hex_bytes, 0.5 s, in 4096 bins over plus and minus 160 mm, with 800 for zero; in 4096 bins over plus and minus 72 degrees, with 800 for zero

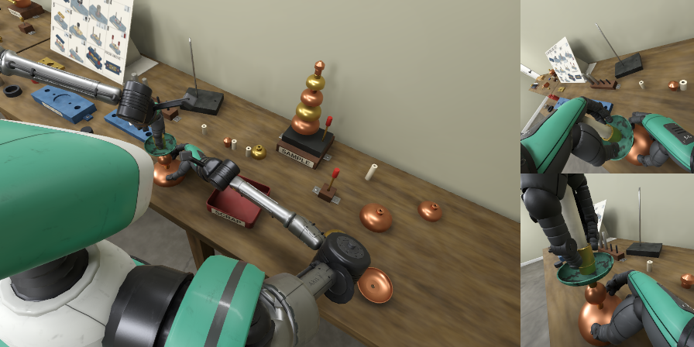R -215 682 549, -75 66 2, -7 -12 99, 58, tips 18 9 124, 23 81 125, 8 84 124, -10 41 61, -21 40 55. L -227 564 548, 0 100 -1, 28 -1 -96, 35, tips 15 -22 124, 24 -72 125, 6 -72 125, -10 -41 62, -22 -40 56. Base. Camera 717, 5 79 62, 100 -6 0

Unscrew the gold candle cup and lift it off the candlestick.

8008008008008008008C880181E8018017F08008007F38088008008007FC7FF80E8028188067F97F8E13A4C8008008008008008008008008008017FF8237F9800814800800800
